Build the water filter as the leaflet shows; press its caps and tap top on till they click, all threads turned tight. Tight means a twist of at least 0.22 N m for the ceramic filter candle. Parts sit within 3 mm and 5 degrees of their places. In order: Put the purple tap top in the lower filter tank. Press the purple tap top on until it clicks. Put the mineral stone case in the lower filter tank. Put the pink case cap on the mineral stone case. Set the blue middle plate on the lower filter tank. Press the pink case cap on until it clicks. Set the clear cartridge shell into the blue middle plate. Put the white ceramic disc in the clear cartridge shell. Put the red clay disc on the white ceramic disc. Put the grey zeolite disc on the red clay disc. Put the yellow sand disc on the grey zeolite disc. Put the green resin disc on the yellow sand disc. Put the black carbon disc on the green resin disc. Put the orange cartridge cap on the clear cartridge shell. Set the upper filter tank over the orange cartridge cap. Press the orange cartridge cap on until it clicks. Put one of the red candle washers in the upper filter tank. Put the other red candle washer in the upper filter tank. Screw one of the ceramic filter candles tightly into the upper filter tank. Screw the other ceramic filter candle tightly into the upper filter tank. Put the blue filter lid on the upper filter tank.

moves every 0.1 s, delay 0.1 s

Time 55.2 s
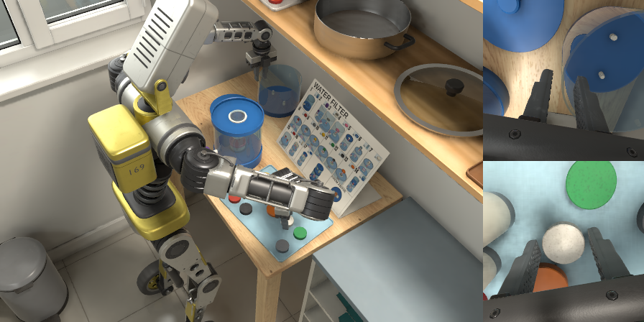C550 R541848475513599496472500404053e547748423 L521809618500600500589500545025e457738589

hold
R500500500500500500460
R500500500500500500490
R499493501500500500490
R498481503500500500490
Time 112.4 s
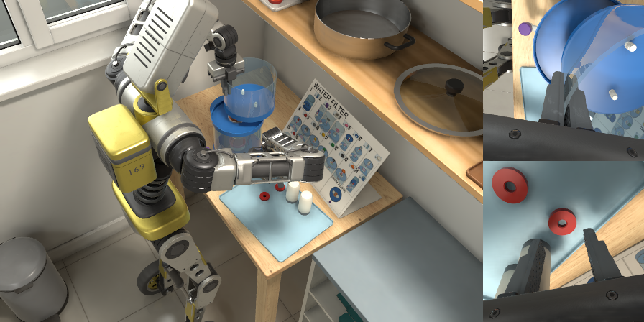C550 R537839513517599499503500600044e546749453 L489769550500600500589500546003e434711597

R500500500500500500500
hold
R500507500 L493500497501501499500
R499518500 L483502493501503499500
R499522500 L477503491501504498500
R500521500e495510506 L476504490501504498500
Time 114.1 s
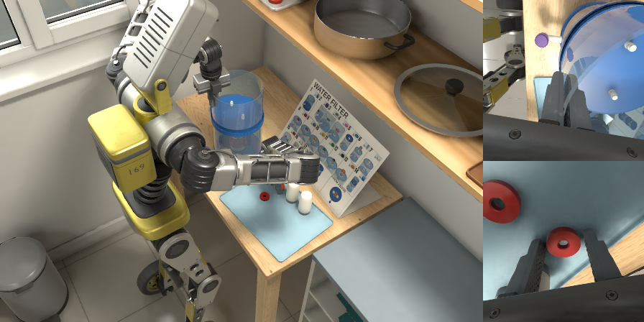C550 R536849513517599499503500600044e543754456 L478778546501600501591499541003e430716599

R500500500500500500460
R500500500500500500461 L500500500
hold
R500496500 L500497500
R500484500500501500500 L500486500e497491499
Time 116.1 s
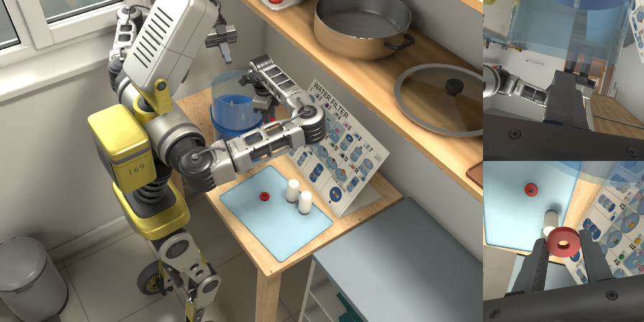C550 R525775525516598493542500591035e543716463 L492758579528534410595500530000e410734602

R478463526500509500500 L515501519491500497500e529518497
R474473529500509500500e473479531 L509501512497500499500e518510497
R470492532500508500500e470485533 Le509504498
R470512532501508500500e473500534
R474530525501507500500 L500500500
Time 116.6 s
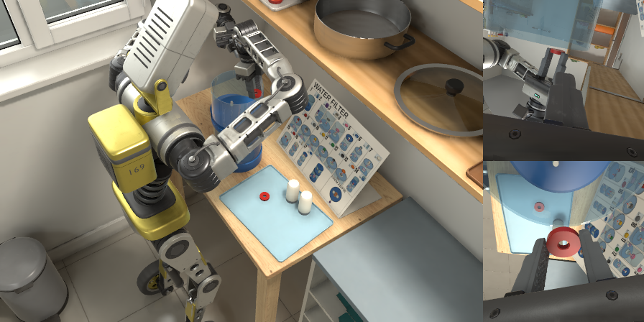C550 R511759540514598489557500582035e530706479 L499758588529517406596500529000e423743601

R479540517500506500500
R484541511501505500500
R487536508501504500500
R492526505
R496516502
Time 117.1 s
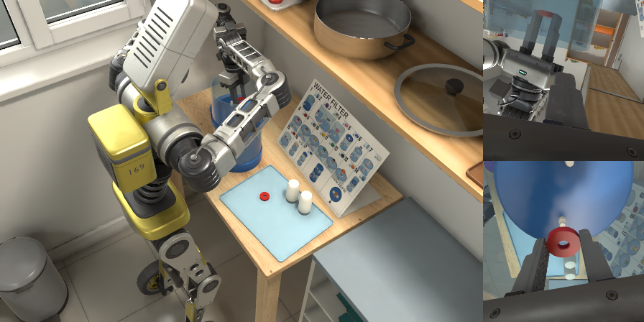C550 R500779549513598488566500575035e523715491 L499758588529517406596500529000e423743601

R498507501
hold
hold
R506504494
R512509489
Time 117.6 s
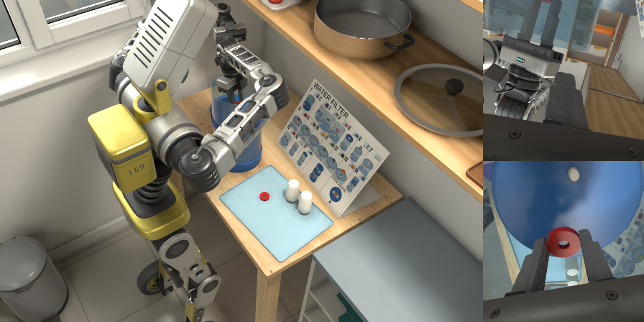C550 R499783550513598489566500575035e522718492 L499758588529517406596500529000e423743601

R510510491
R505510495
R502510498
R501509500
R500509500
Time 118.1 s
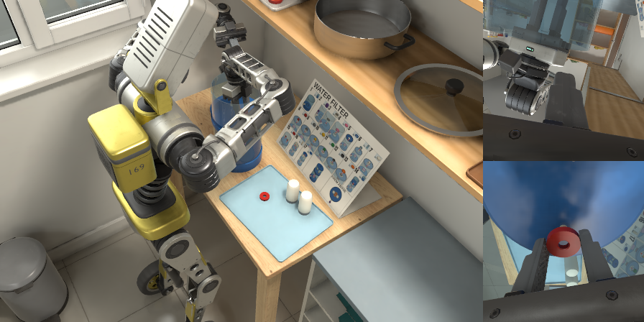C550 R503788546513598488566500575035e526720489 L499758588529517406596500529000e423743601

R500510500
R500511500
R500511500
hold
hold
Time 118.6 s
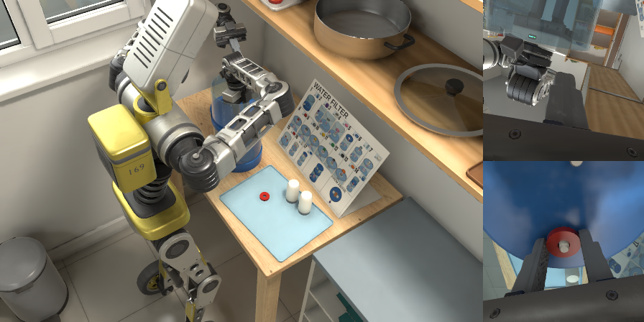C550 R503794546513598488566500575035e526723490 L499758588529517406596500529000e423743601

R500501500
hold
R500501500500500500510
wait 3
R500499500
R500487500
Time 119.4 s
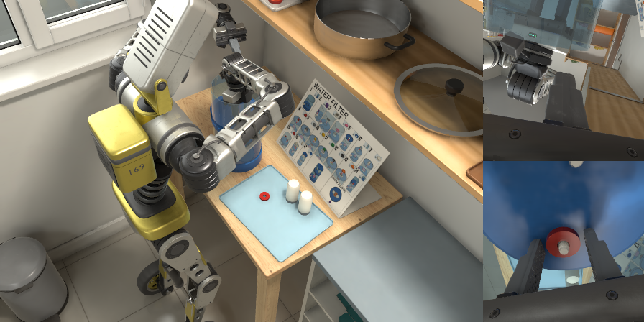C550 R503794546513598488566500575045e526723490 L499758588529517406596500529000e423743601

R500473501
R502459502500499500500
R504451503500497500500
R508448502500494500500
R512451498500491500500
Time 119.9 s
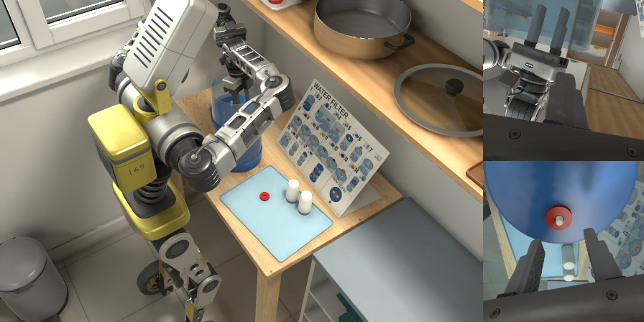C550 R504777547514598489564500576045e525714488 L499758588529517406596500529000e423743601

R520460486500490500500
R526472473500489500500
R527493464500488500500
R525513461499487500500
R520528462499487500500
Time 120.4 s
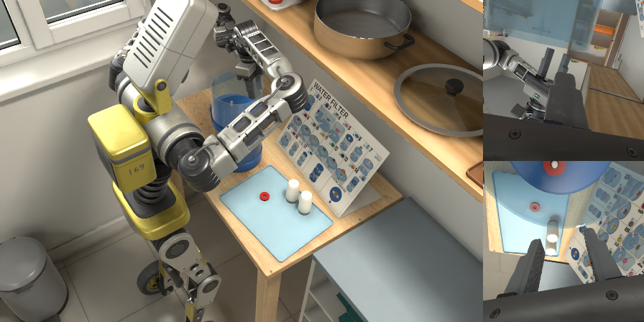C550 R515760537516598492548499588045e534705474 L499758588529517406596500529000e423743601

R516535465499486500500
R512540469500486500500
R509544472500486500500
R506547476499486500500
R504548479499486500500
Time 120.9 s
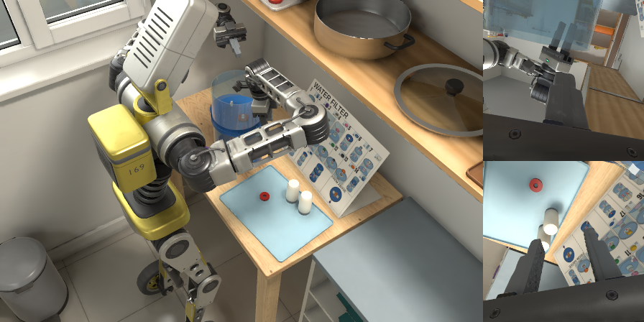C550 R523779518517598496523500597045e545715456 L499758588529517406596500529000e423743601

R502549481500486500500
R501550483500487500500
R500550486500488500500
R498551488500488500500e501524496 Le500500500
R497551489500489500500e500523499
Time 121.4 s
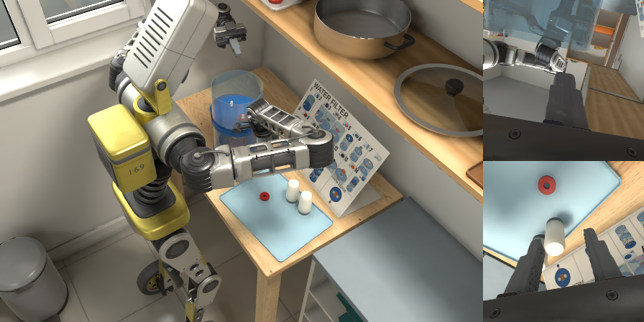C550 R524807508518598500497500600045e549729449 L499758588529517406596500529000e423743601

R497550490500490500500
R496546492500491500500
R496540494500493500500
R497530496500496500500
R498520497501498500500
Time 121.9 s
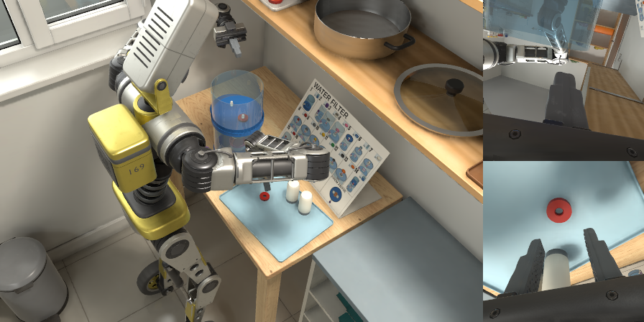C550 R522834503517598503478501598045e548743449 L499758588529517406596500529000e423743601

R499509499
R500502499500500500500
hold
hold
R500510500e498504505
R500521500
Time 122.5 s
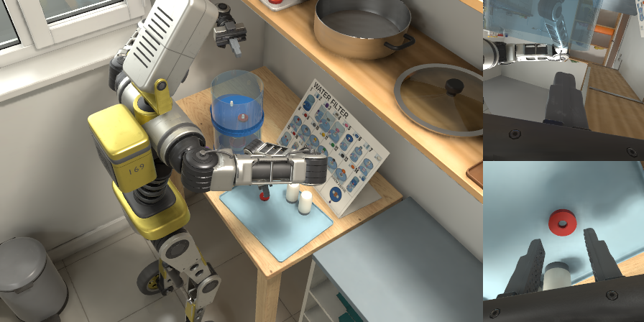C550 R522839502517598504477500597045e547747449 L499758588529517406596500529000e423743601

R500523500
R500520500
R500512500
hold
hold
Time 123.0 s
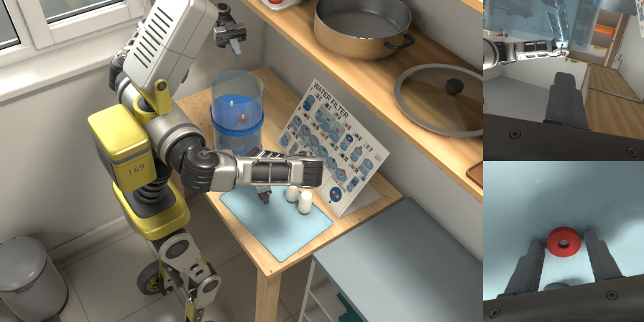C550 R522849502517598504477500597045e545753451 L499758588529517406596500529000e423743601

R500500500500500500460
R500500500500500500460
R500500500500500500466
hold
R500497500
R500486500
